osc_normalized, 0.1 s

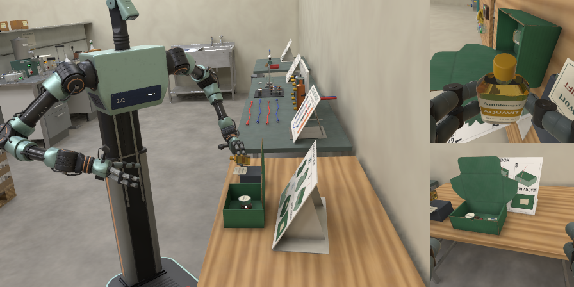R 401 -175 1063, 46 83 -33, 87 -49 -1, 126, tips 0 -75 146, 12 74 147, -12 74 147. L 297 393 927, 87 -42 -24, -21 13 -97, 42, tips 0 30 145, 12 -29 146, -12 -29 147. Base. Camera 1638 -703 1599, -77 55 -32, 60 80 -7

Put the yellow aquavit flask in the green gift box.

[0.000, 0.000, 0.000, 0.000, 0.000, 0.000, -1.00, 0.000, 0.000, 0.000, 0.000, 0.000, 0.000, 0.000, 0.000, 0.000, 0.117, -0.111, -0.005, 0.237, -0.022, -0.014, 0.57, 0.000, 0.000, 0.000, 0.000, 0.000, 0.000, 0.000, 0.000, 0.000, 0.000, 0.000, 0.000]
